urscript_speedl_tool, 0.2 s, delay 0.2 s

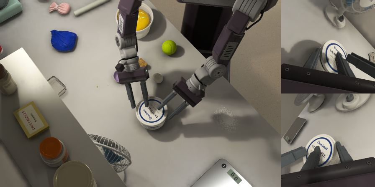R 8 1380 593, 21 61 -76, -93 36 2, 45. L 109 1377 560, -66 62 -42, -73 -42 53, 45. Camera 2232, 1 91 42, 100 -1 0

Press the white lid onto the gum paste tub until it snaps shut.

speedl(in_tool([-0.004, -0.018, 0.009, 0.00, 0.00, 0.00]), a=5) # right
rq_move(151) # right
speedl(in_tool([0.000, 0.000, 0.000, 0.00, 0.00, 0.00]), a=5) # left
rq_move(151) # left
